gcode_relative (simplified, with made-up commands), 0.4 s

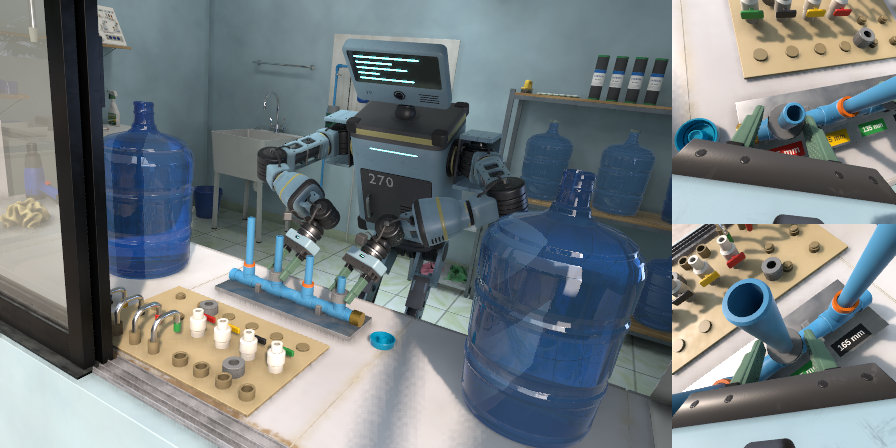R 609 -103 88, 61 -28 -74, -42 -91 0, 55. L 608 99 87, 61 -28 -75, -41 -91 1, 55. Base. Camera 1599 604 608, -84 -46 -29, -50 86 10

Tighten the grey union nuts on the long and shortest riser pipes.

T1 G91 G1 X0.7 Y-1.7 Z-0.3 A-0.2 B-0.1 C42.2 S54.8
T2 G91 G1 X0.2 Y-0.5 Z-1.3 A0.5 B0.3 C42.1 S54.8
